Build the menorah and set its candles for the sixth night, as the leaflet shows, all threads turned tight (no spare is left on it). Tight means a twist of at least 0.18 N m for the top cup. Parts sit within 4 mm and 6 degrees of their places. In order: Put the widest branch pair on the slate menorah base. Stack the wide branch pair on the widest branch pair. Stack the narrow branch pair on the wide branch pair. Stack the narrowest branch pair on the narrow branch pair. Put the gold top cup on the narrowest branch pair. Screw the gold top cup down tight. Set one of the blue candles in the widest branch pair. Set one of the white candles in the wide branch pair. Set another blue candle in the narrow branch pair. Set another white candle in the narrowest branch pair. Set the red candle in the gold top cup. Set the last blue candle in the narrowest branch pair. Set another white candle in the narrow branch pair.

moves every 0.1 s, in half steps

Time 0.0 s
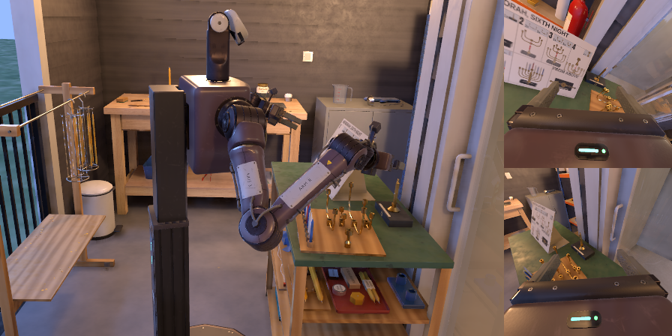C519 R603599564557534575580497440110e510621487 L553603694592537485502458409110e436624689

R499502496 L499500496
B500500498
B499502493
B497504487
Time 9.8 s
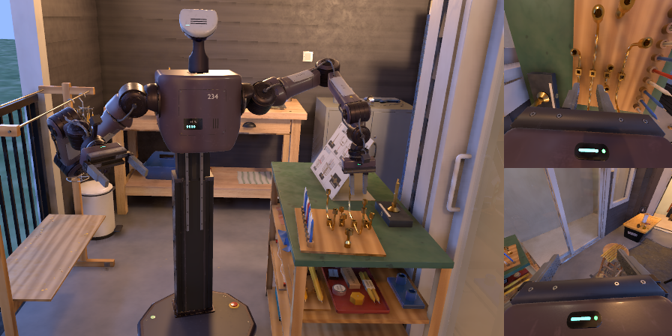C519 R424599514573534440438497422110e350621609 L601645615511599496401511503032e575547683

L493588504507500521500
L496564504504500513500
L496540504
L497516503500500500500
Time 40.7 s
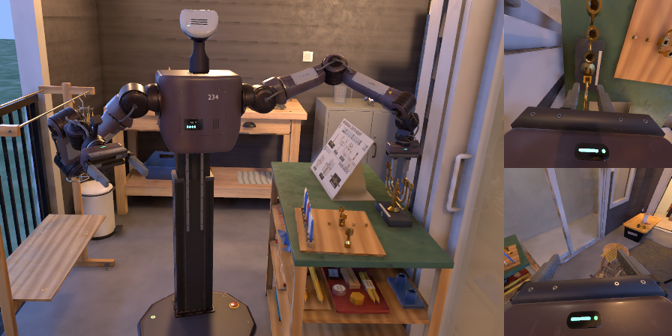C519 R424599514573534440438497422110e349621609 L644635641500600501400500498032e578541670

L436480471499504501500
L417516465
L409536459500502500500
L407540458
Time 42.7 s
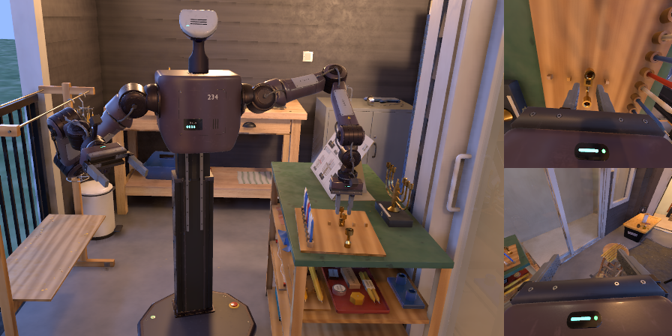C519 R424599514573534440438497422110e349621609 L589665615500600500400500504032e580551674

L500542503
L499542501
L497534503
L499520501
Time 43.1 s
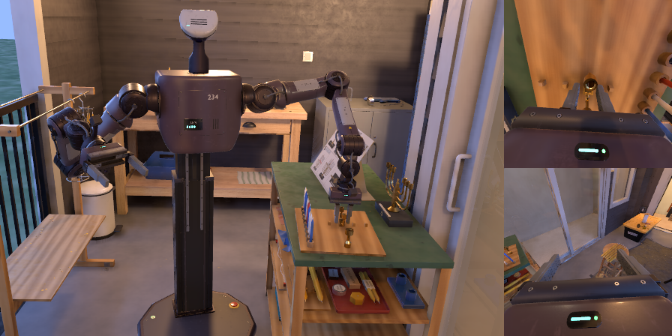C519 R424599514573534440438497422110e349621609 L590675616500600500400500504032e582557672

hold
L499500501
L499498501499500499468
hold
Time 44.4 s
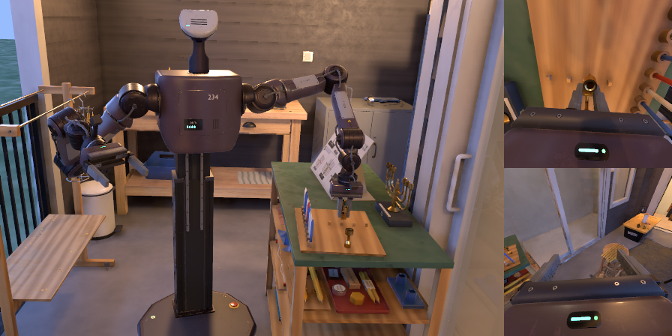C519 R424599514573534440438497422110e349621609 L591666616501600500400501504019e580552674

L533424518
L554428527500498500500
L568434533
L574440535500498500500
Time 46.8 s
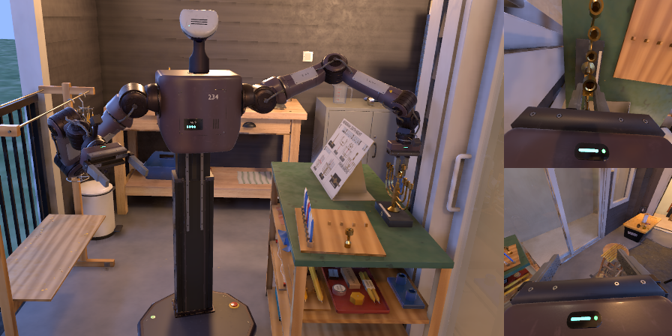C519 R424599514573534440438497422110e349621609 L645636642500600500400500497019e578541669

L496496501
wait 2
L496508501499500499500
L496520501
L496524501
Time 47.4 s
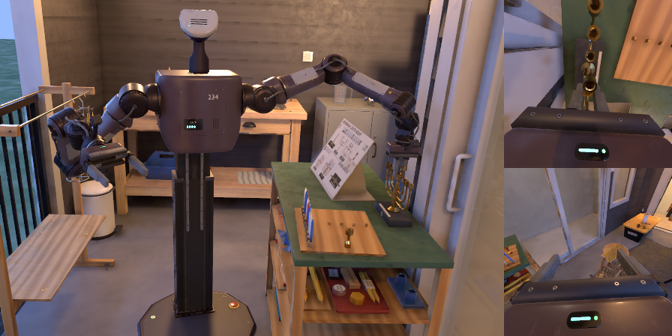C519 R424599514573534440438497422110e349621609 L645637642500600500400500497019e578542670

L497524503
L497522503
L497520503
L496520501
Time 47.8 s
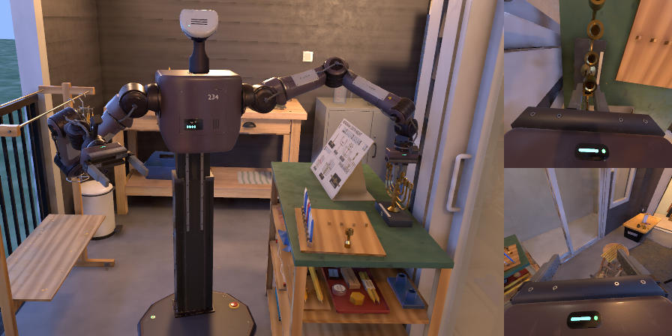C519 R424599514573534440438497422110e349621609 L645644642500600500400500497019e579545670

L496518501500498500500
Le504514501
L496500501
hold
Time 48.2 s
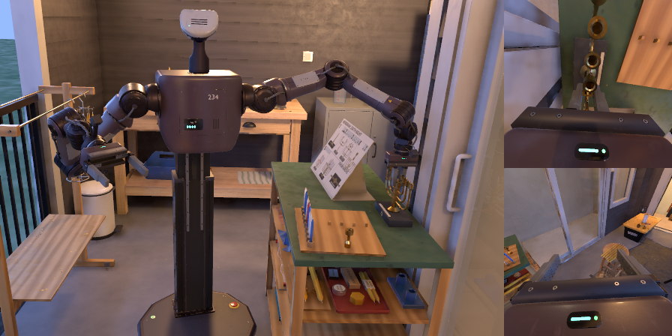C519 R424599514573534440438497422110e349621609 L645646642500600500400500496019e580547670

hold
L496500501500500500513
hold
hold
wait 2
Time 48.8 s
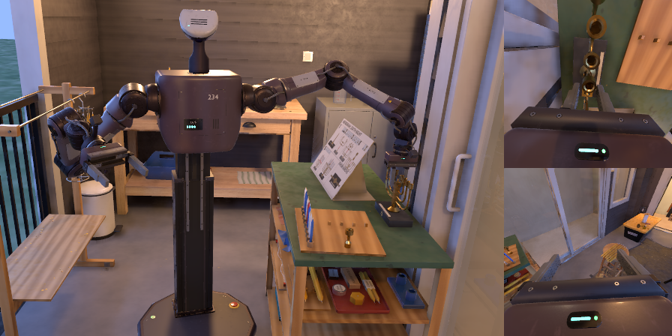C519 R424599514573534440438497422110e349621609 L645647642500600500400500496032e580547670

L499496501
L499486501
L499468501499498499500
L494442497499494499500
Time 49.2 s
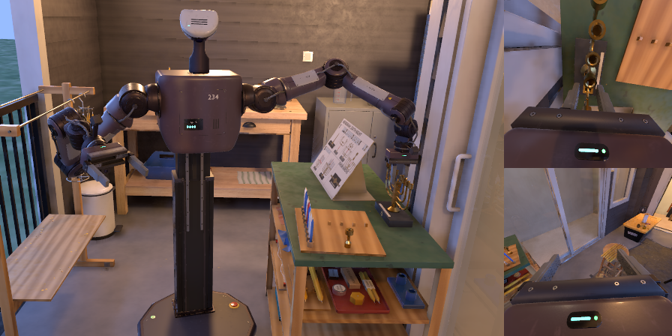C519 R424599514573534440438497422110e349621609 L645642642501600499400501495032e579545670

L489418495500490500500
L476422479501488501510
L457446456500486500500
L441476437500486500500
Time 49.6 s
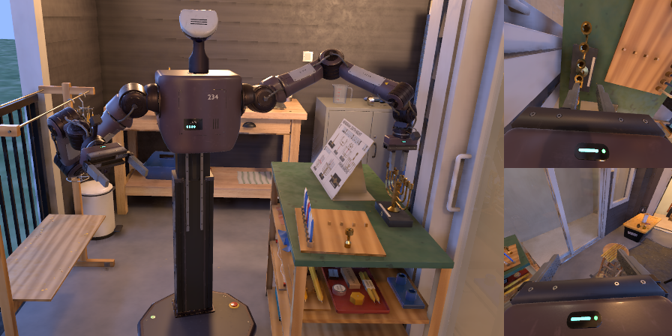C519 R424599514573534440438497422110e349621609 L639628635501600500401501485038e576537672

L432494429500488500500
L428508425500488500500
L429516424499488501500
L429520424499486501500e510510481
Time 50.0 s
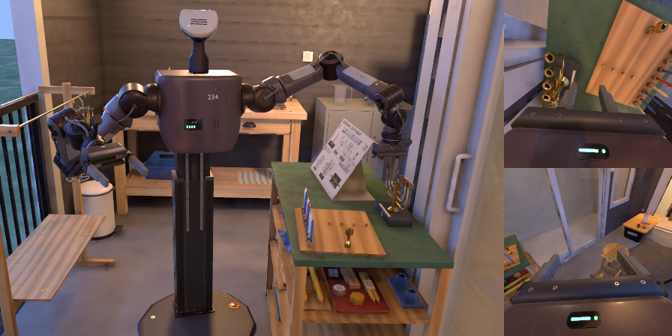C519 R424599514573534440438497422110e349621609 L624631617501600500403501476042e576538672

L429522426500486500500
L429524426500488500500e515514467
L429526426499488501500e515510459
L429530426499488501500e516516454
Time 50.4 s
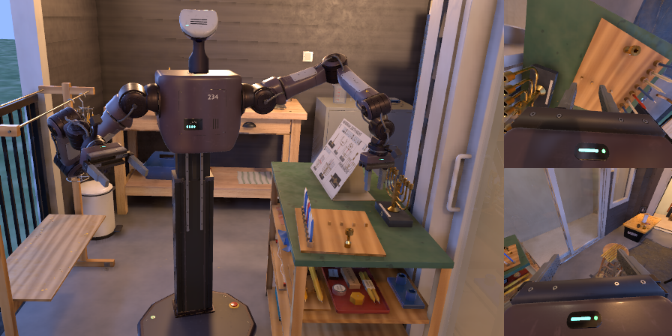C519 R424599514573534440438497422110e349621609 L608637600500600500406501467042e579540665

L431532428500488500500e515518447
L434532428500488500500e510510438
L435532426497488500500e503498428
L437540433497488500500
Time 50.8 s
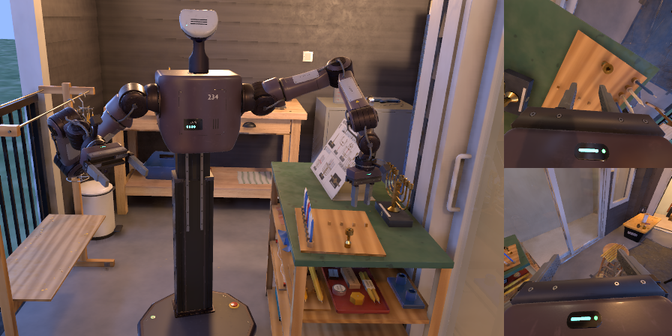C519 R424599514573534440438497422110e349621609 L594645584501600500409501458042e581542652

L442552442499490501500
L458554457499494501500
L480546478
L493528493499498499500
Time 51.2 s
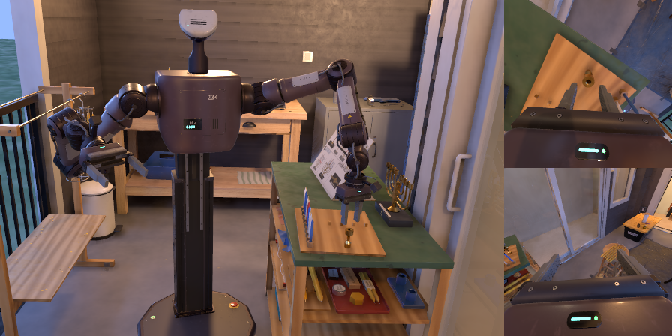C519 R423599514573534440438497422110e349621609 L587656576500600500411501454042e580544639

L499510501
L500500503499500501500
hold
hold
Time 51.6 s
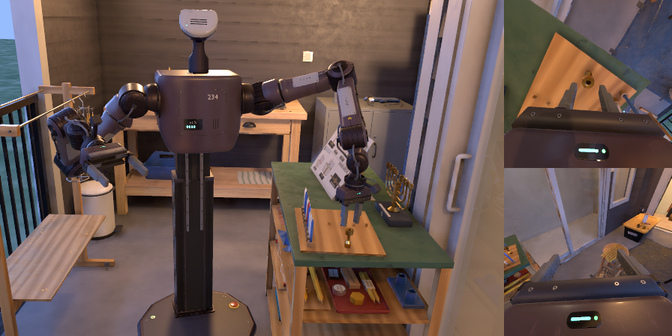C519 R424599514573534440438497422110e349621609 L586656576500600500411500454042e580544638

hold
hold
L501498501
hold
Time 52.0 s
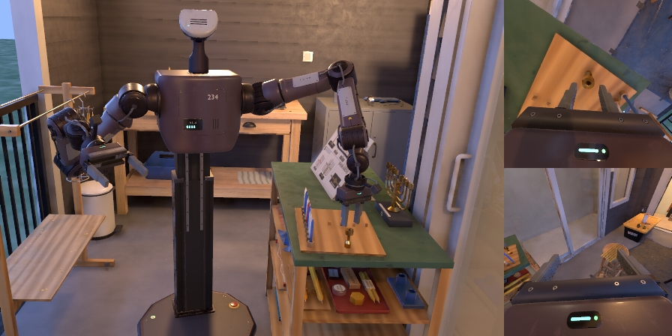C519 R424599514573534440438497422110e349621609 L587656576500600500411500454042e580544638

hold
L500500503
hold
L500500503
L499514501
L499532501
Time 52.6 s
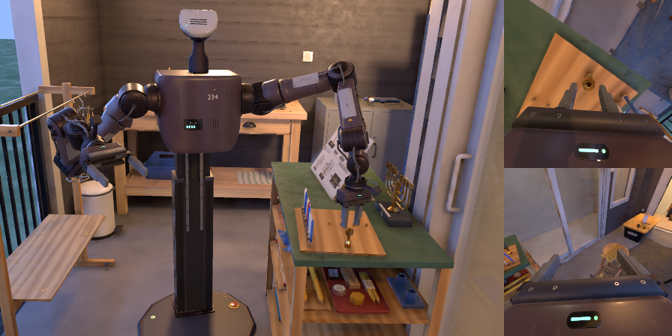C519 R424599514573534440438497422110e349621609 L587658576500600500411500454042e580545637

L499536501
L499532501
L499518501
hold
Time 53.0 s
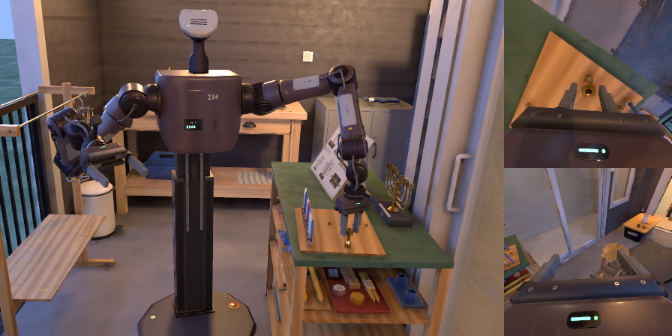C519 R424599514573534440438497422110e349621609 L587665576500600500411500454042e580547634

hold
L499498504500500500479
hold
hold
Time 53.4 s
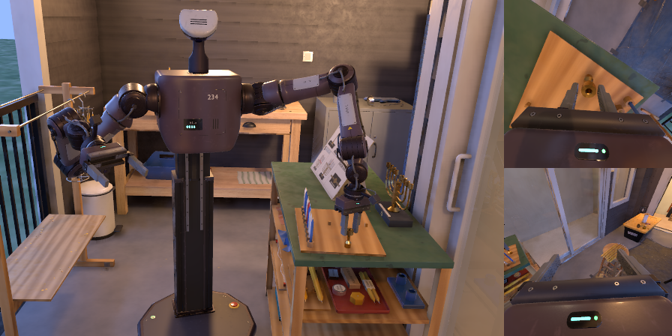C519 R424599514573534440438497422110e349621609 L587665576500600500411500454029e580547634

hold
hold
hold
L499496501
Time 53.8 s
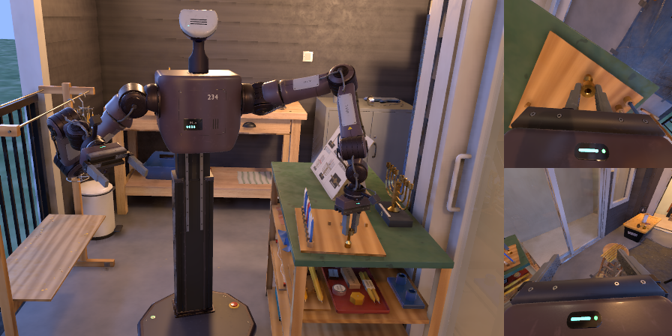C519 R424599514573534440438497422110e349621609 L587665576500600500411500454026e580547634

L499480501499498499500
L501460504499494499500
L515440520500488500500
L529428536500484500500
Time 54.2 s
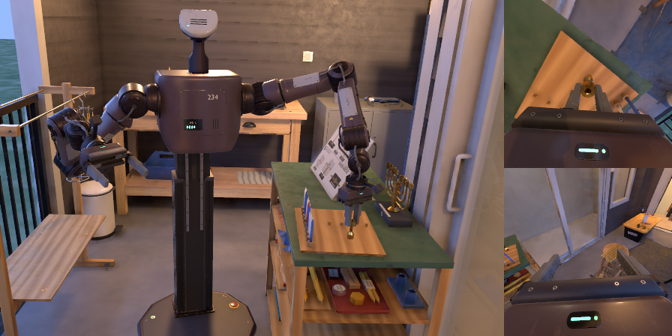C519 R424599514573534441438497422110e349621609 L589655578500600500415500448026e581545640

L545432554500484500500e507500571
L555442567503484500500e507512576
L561448570503484500500e503512569
L561450570501484499500e494494558
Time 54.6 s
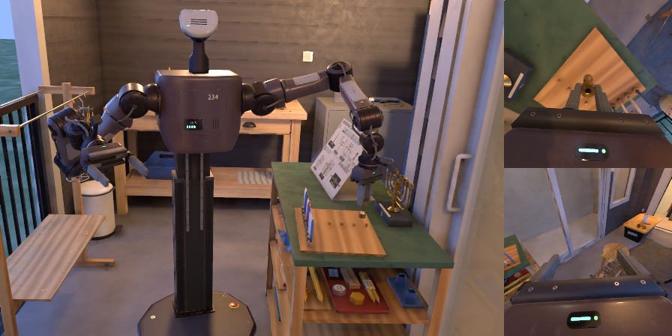C519 R424599514573534441438497422110e349621609 L601643592500600500422500438026e582547657

L558450570500484500500e482464544
L558448572500484500500e477452536
L558446572501482499500e478460532
L561450572501482499500e481470526
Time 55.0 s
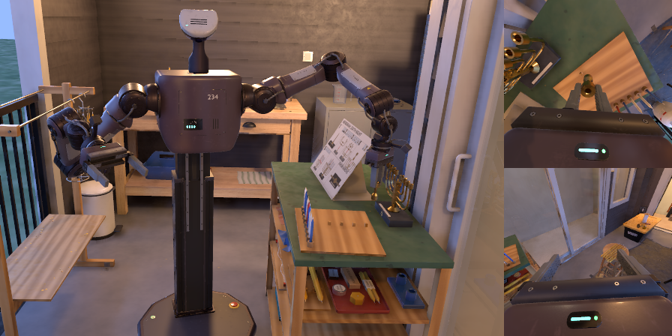C519 R424599514573534440438497422110e349621609 L614632607500600500430500428026e578539667

L561454572501484499500
L561454572500484500500
L561456572500484500500
L561460572501484499500
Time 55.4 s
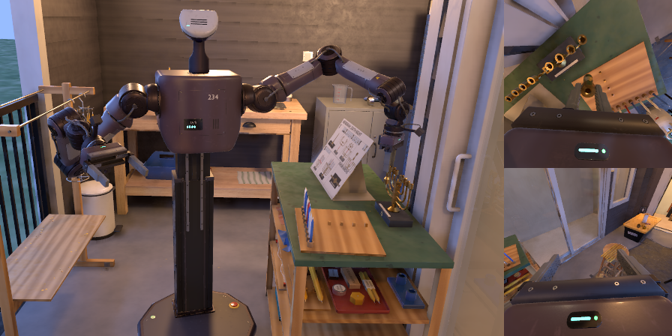C519 R424599514573534440438497422110e349621609 L627624621500600500439499421026e574534671

L562464574501484499500
L562470574500484500500
L558488570500484500500
L549506561501486499500
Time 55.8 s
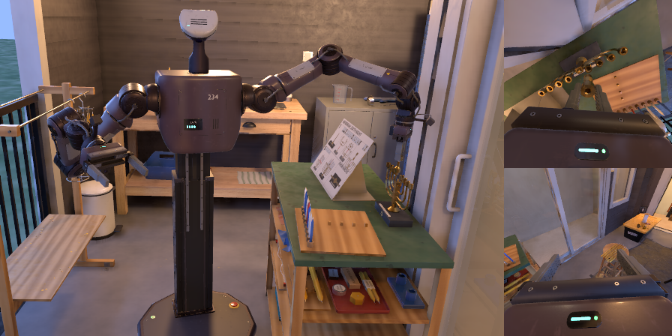C519 R424599514573534440438497422110e349621609 L642619639500600500450500413026e574533669

L529522539
L512528517
L496522504499498504500
L494516503
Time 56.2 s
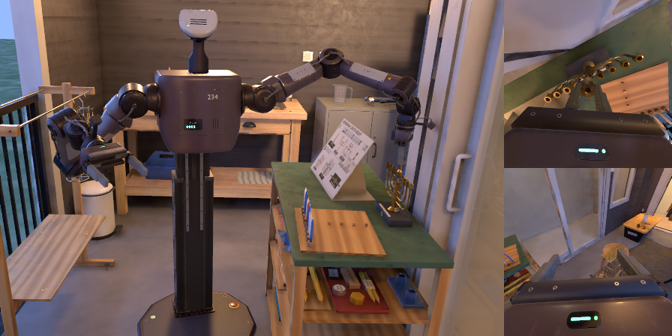C519 R424599514573534440438497422110e349621609 L645624642502600500452501412025e575536671

L496508501
L494504500
hold
hold
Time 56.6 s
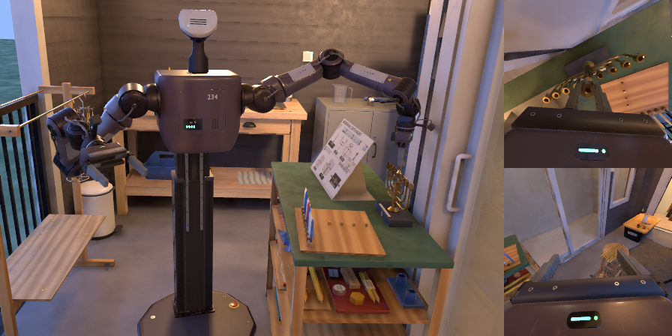C519 R423599514573534440438497422110e349621609 L645625642502600500452501412025e576537670

hold
hold
L494502503499500504500
L494506503496500501500
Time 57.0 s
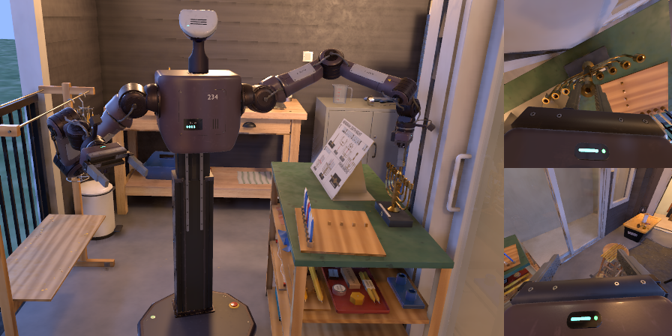C519 R424599514573534440438497422110e349621609 L645625642502600499452500412025e576537671

L494512503
L494516503
L496518501
L497516500500508500500
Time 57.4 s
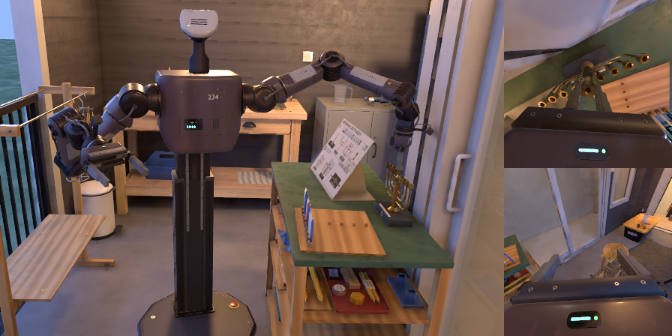C519 R424599514573534440438497422110e349621609 L645629642501600498451499413025e576539672

L499508501501546499500
L499502501500586497500
L499502501500604497500
L499502501503608497500
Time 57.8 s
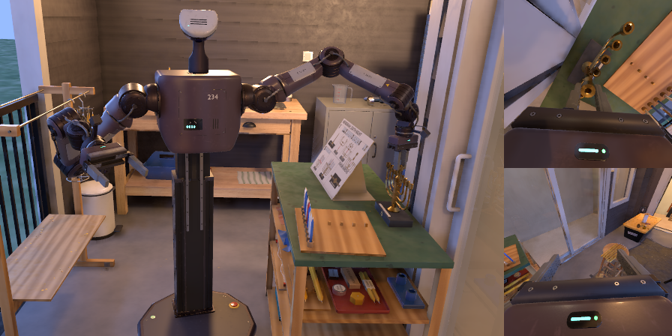C519 R424599514573534440438497422110e349621609 L645630642502600497414500450025e575535670

L499502501503608497500
L497502500503608497500
L496502501501608496500
L496502501501600496500
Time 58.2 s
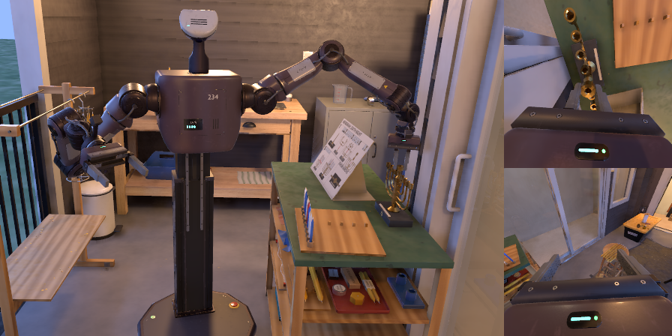C519 R424599514573534440438497422110e349621609 L645630642501600497404502529025e573529664

L496502501501562499500
hold
hold
L494502500499500499500
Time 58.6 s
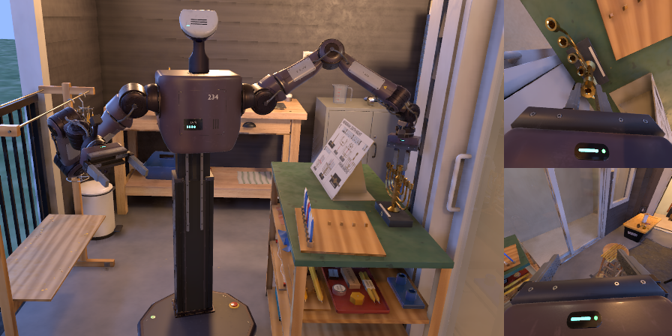C519 R424599514573534440438497422110e349621609 L645630642501600498416502554025e573528662

hold
hold
L494502500500500500513
hold
hold
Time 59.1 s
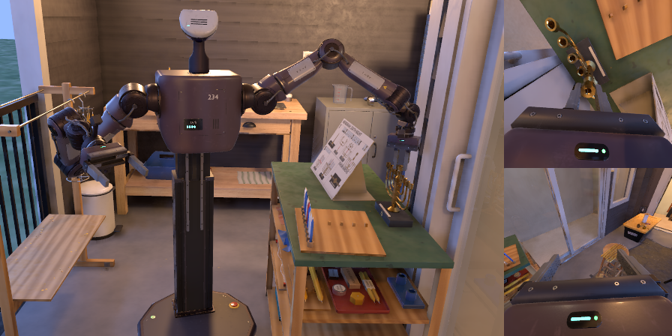C519 R424599514573534440438497422110e349621609 L645630642501600498416502554025e572528662

hold
hold
hold
L499496501499492499500
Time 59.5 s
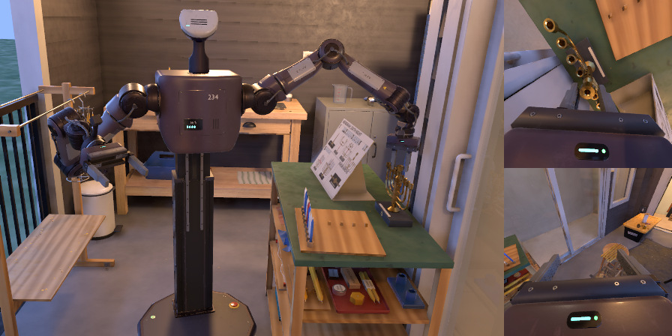C519 R424599514573534440438497422110e349621609 L645630642501600498416502554038e572528662

L497496503499454499500e505512518
L497498503499414501500
L499498501497398503500
L499498501497396503500
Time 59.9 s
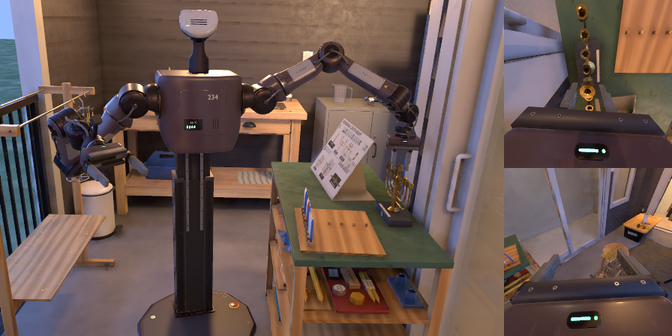C519 R424599514573534440438497422110e349621609 L645630642502600497400502503038e574531667

L497498500499396501500
L496498501499394501500
L496498501497394503500
L496498501497402503500
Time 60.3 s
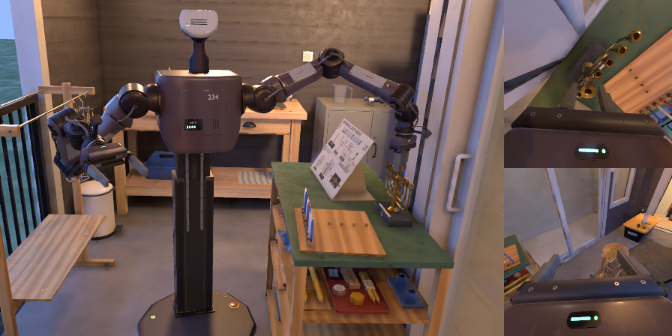C519 R424599514573534440438497422110e349621609 L645630642502600497429499430038e575537671

L499498501499440501500
L497498503500480500500
hold
L496496501500500500482
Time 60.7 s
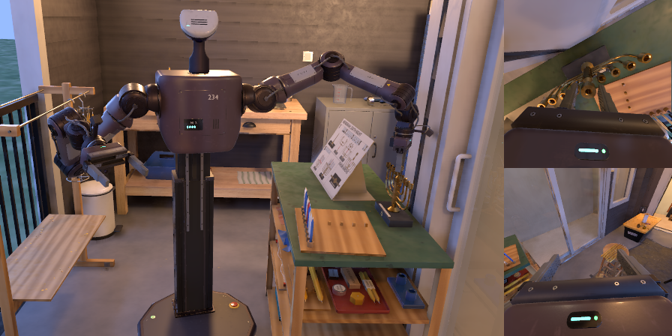C519 R424599514573534440438497422110e349621609 L645630642502600497451499413038e576539673

hold
L499498501
hold
hold
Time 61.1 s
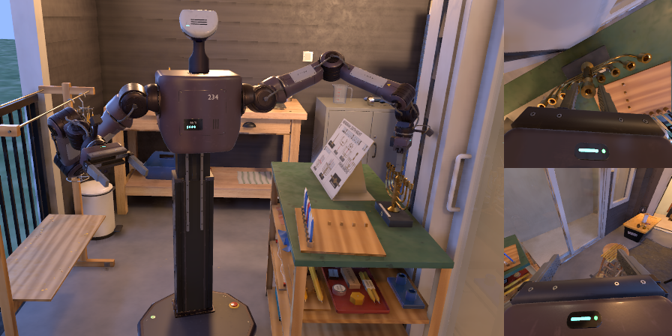C519 R424599514573534440438497422110e349621609 L645630642502600497451499413037e576539672

hold
L497498503
hold
L497498503501508499500
L497498503501546499500
